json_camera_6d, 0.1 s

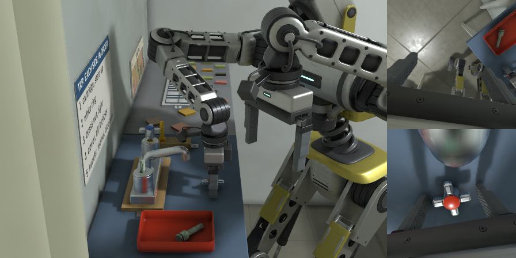R 51 144 1338, 0 90 44, 3 -44 90, 80. L 138 35 875, 0 90 43, -56 -36 75, 110. Base. Camera 728, 0 -90 -43
{"right": {"position": [0.051, 0.144, 1.338], "rotation": [-1.000, -0.016, 0.022, 0.027, -0.437, 0.899], "gripper": 0.080}, "left": {"position": [0.138, 0.035, 0.875], "rotation": [-0.831, 0.241, -0.502, -0.556, -0.362, 0.748], "gripper": 0.110}, "base": [0.000, 0.000, 0.000]}

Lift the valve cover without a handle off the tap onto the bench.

{"right": {"position": [0.051, 0.122, 1.327], "rotation": [-1.000, -0.017, 0.022, 0.027, -0.434, 0.900], "gripper": 0.080}, "left": {"position": [0.138, 0.035, 0.875], "rotation": [-0.831, 0.240, -0.502, -0.556, -0.362, 0.748], "gripper": 0.110}, "base": [0.000, 0.000, 0.000]}
